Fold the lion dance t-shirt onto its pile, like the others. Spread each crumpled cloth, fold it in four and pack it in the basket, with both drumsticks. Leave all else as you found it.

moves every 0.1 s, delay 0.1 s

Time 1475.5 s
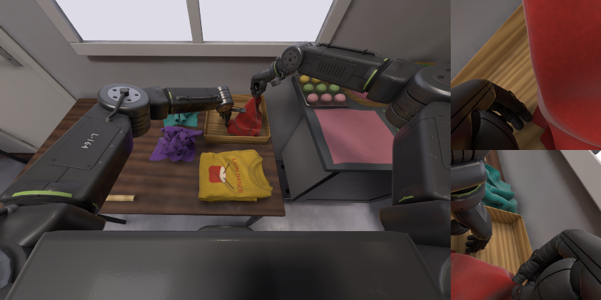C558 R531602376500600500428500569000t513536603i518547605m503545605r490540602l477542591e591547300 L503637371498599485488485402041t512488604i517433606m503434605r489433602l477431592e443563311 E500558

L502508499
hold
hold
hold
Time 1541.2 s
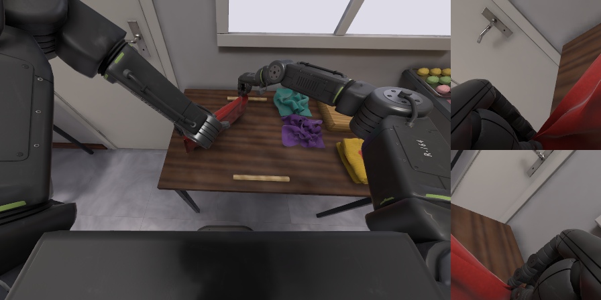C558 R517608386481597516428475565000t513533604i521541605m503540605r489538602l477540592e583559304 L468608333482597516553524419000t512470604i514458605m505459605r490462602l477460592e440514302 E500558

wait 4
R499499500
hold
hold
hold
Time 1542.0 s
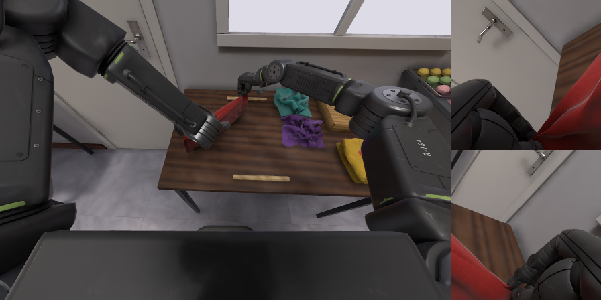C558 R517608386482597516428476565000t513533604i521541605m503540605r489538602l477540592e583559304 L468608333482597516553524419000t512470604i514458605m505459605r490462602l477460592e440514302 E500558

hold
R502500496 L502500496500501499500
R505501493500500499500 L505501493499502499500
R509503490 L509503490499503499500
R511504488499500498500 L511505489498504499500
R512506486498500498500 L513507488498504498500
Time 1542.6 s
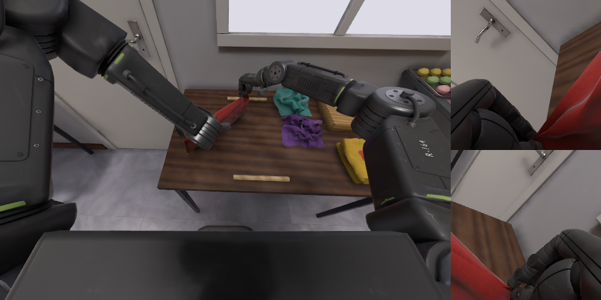C558 R518608386482597516428476565000t513533604i521541605m503540605r489538602l477540592e584559303 L469608332482597516553523418000t512470604i514458605m505459605r490462602l477460592e440514302 E500558

R513508486498500498500 L513508487497504498500
R513510486498500497500 L514510486497504497500
R514512485497500497500 L514512486497503497500
R514514485497500497500 L514515486497502497500
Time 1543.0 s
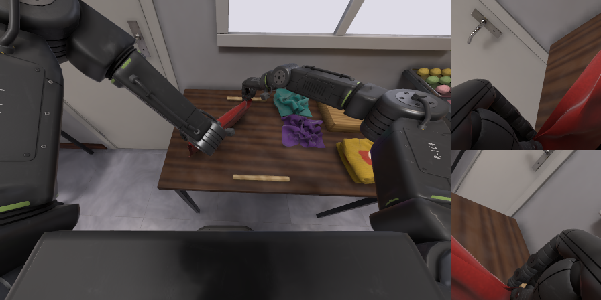C558 R522611382485598514428479566000t513533604i521541605m503540605r489538602l477540592e588559301 L473611328485598514549520415000t512470604i514458605m505459605r490462602l477460592e442516304 E500558

R514516485497500497500e508501495 L514517486497500497500e513513506
R514519486497500496500 L514519486497500496500e513515507
R513521487496500496500 L513521487497500496500e513516507
R513522487496500496500 L512522487497500496500
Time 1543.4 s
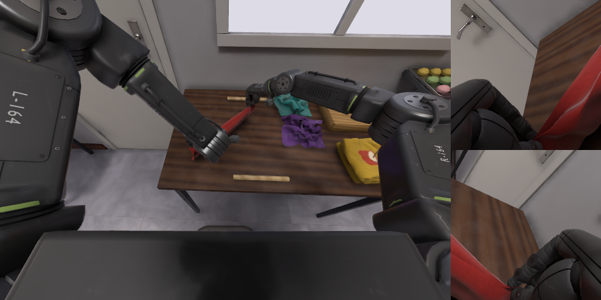C558 R526616377488599511427483566000t513533604i521541605m503540605r489538602l477540592e592559299 L478616324488599511549516414000t512470604i514458605m505459605r490462602l477460592e446520306 E500558

R511523487496500496500 L511523488496500496500
R510523488497500496500 L511523489496500496500
R510523489497500496500 L511523490497500496500
R510523490497500496500 L510523490497500496500
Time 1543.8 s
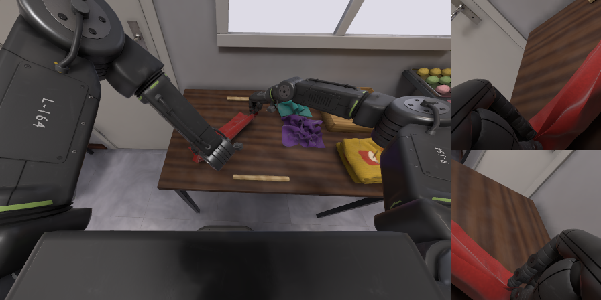C558 R530622374491599508427488567000t513533604i521541605m503540605r489538602l477540592e593561298 L481622321492599508549511414000t512470604i514458605m505459605r490462602l477460592e449525308 E500558

R509522491497500496500 L509523490497500496500
R508521491497500496500 L508521491497500496500
R507520491497500497500 L507520492497500497500
R506518492497500497500 L506519492497500497500e506515503
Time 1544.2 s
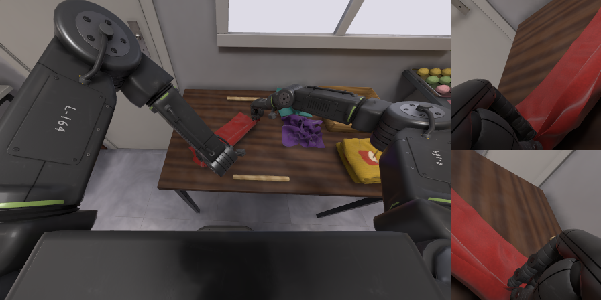C558 R533630371496600504426494567000t513533604i521541605m503540605r489538602l477540592e594563297 L485630318496600504550506413000t512470604i514458605m505459605r490462602l477460592e450532310 E500558

R506517493497500497500 L505517493498500497500
R505515494 L505516494498500497500
R504513495498500498500 L504513495
R502508496499500498500 L502509496
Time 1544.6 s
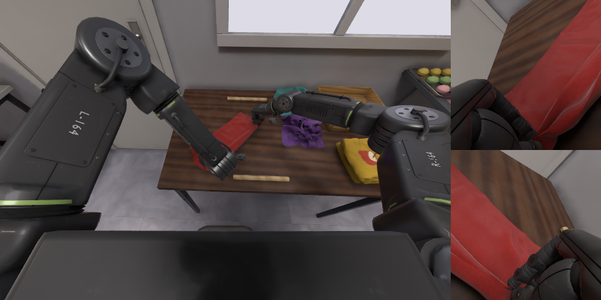C558 R535635369498600501426498567000t513533604i521541605m503540605r489538602l477540592e594565297 L487635316498600502550502413000t512470604i514458605m505459605r490462602l477460592e452536310 E500558

hold
hold
hold
hold
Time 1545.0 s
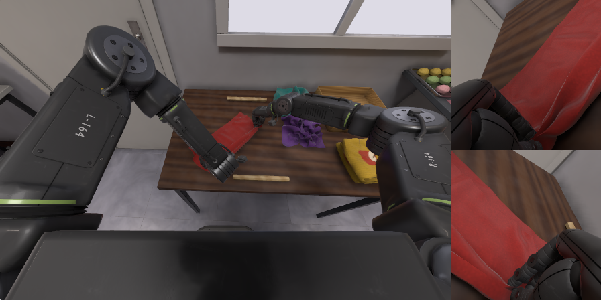C558 R536638368500600500426500567000t513533604i521541605m503540605r489538602l477540592e593566297 L488638315500600500550500413000t512470604i514458605m505459605r490462602l477460592e453538311 E500558

R498496501 L497496502
R496493503501500501500 L494493505
R493488505502500502500 L491489508501500501500
R491485507 L489486510502501502500
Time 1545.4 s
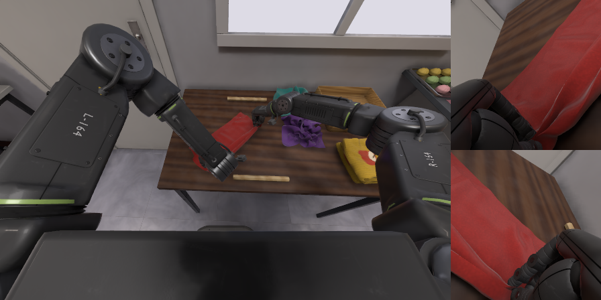C558 R536637369500600500426499567000t513533604i521541605m503540605r489538602l477540592e593566297 L487637316500600500550500413000t512470604i514458605m505459605r490462602l477460592e452538311 E500558

R489483508502500502500 L487484512
R489481510503500503500e493494506 L486482513502500503500
R488480511503500503500 L484480515503500503500
R488479512504500504500 L483479516503500504500
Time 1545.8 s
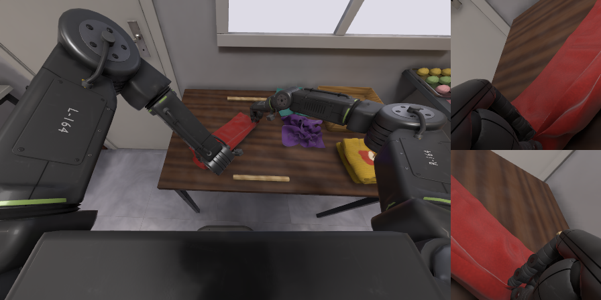C558 R533633371498600502426497567000t513533604i521541605m503540605r489538602l477540592e592565298 L484633319498600502549503413000t512470604i514458605m505459605r490462602l477460592e449534310 E500558

R487478513504500504500 L482478517504500504500e489479494
R486477514504500504500 L482478518504500504500
R486477514504500504500 L482477518504500505500
R486476515504500505500 L482477519504500505500
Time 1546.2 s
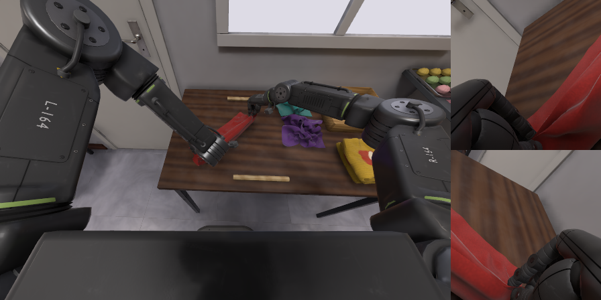C558 R529626376493600507426490567000t513533604i521541605m503540605r489538602l477540592e590563300 L478626325494600506549509413000t512470604i514458605m505459605r490462602l477460592e445527308 E500558

R486477515505500505500 L482477520505500505500
R486477515505500505500 L483477520505500505500
R486478515505500505500 L483478520505500505500
R487479515505500505500 L484478519505500505500e495485493
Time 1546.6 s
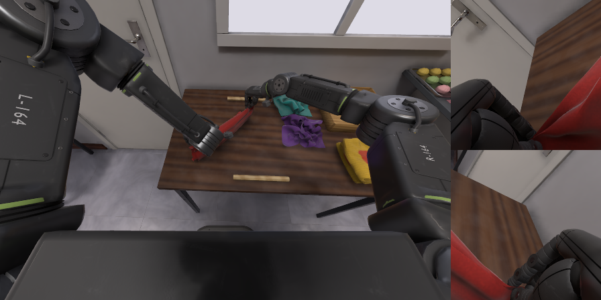C558 R525619381488599511427484566000t513533604i521541605m503540605r489538602l477540592e588562301 L473619332488599511548515414000t512470604i514458605m505459605r490462602l477460592e442522306 E500558

R488480515505500505500 L484480518505500505500
R489481514505500505500 L486481518505500505500
R491482513504500505500 L487483517504500505500
R491483512504500504500 L488484516504500504500
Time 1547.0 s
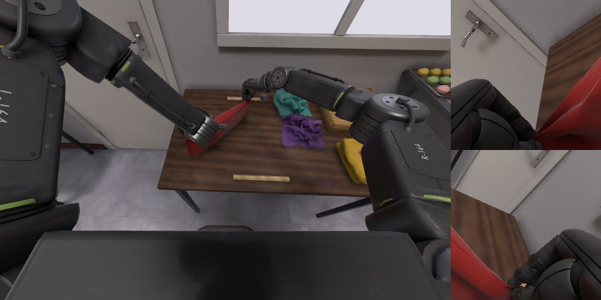C558 R521613386483597516428477565000t513533604i521541605m503540605r489538602l477540592e585562303 L468613338483597516547522415000t512470604i514458605m505459605r490462602l477460592e440517304 E500558

R492485510504500504500 L489486514503500504500
R493487508 L491488511503500503500
R495491505 L494492508
R497494502502500501500 L496495504
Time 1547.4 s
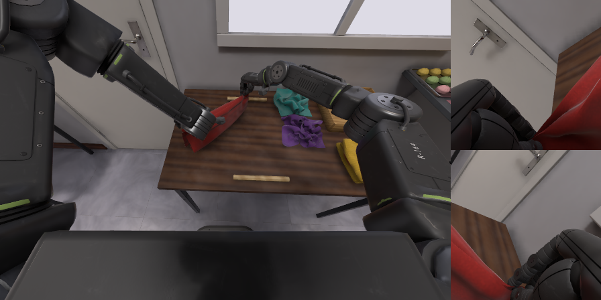C558 R519609390479596519429472564000t513533604i521541605m503540605r489538602l477540592e582563304 L465609342480596518546526415000t512470604i514458605m505459605r490462602l477460592e438515303 E500558

L498498501
hold
R500499499
hold
hold
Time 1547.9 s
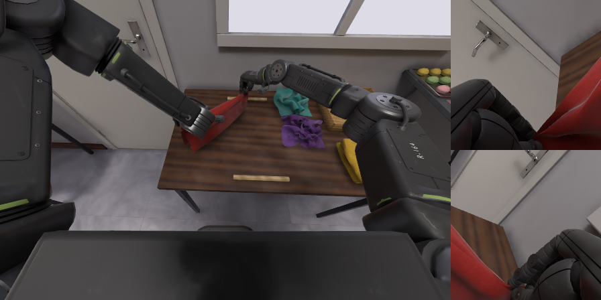C558 R519608391479596520429471564000t513533604i521541605m503540605r489538602l477540592e582563304 L465608343479596519546527416000t513470604i514458605m505459605r490462602l477460592e438515302 E500558

hold
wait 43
R502501500499500500500 L500504500
R504504502498500499500 L500508502
R507505501 L501512503500499500500
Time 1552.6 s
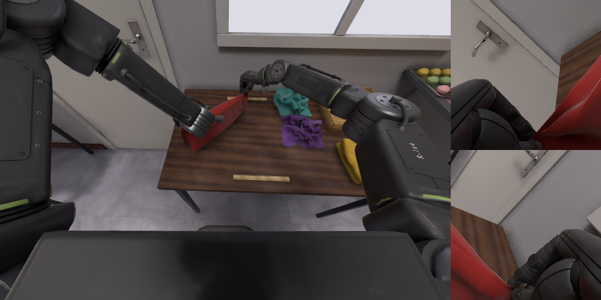C558 R519608391479596520429471564000t513533604i521541605m503540605r489538602l477540592e581563304 L465609343479596519546527416000t513470604i514458605m505459605r490462602l477460592e438515303 E500558

R509506498497501498500 L502514503e509513507
R512505494497501497500 L504515502e510512507
R513504489497501496500 L506514500500500499500
R514505486497500496500 L509512496498500498500
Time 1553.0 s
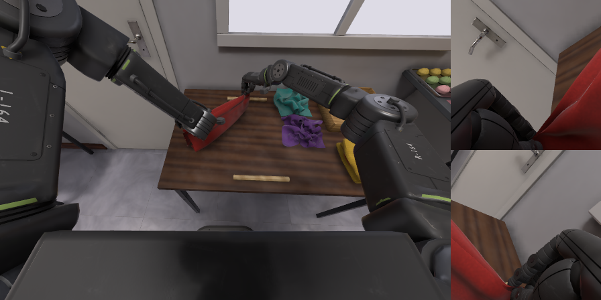C558 R521610391480596518429473565000t513533604i521541605m503540605r489538602l477540592e581564304 L465612344479596519547527416000t513470604i514458605m505459605r490462602l477460592e440518304 E500558

R513507485497500496500 L512510492497500496500
R513510485497500496500e511497495 L514510488496500495500
R512513485496500496500e508498497 L515511486496500495500
R512516485e508501497 L515513485496500495500
